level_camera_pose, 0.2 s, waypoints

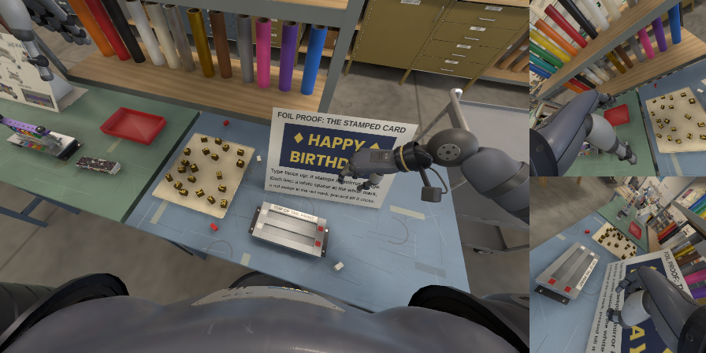R 241 485 274, -5 100 2, -93 -5 37, 21, tips 15 22 125, 15 72 125, 6 43 75, -10 40 66, -21 39 60. L -356 190 373, 0 100 0, -3 0 -100, 96, tips 15 12 123, 21 -106 124, 4 -106 125, -13 -107 122, -28 -104 102. Base. Camera 676, 0 85 52, 100 0 0
R560621318495600502407495537021t500500500i500500500m500500500r500500500l500500500 L411547343500600500497500400096t500500500i500500500m500500500r500500500l500500500 B500500500

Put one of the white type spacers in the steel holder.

R560622316495600502406495533021l500501500
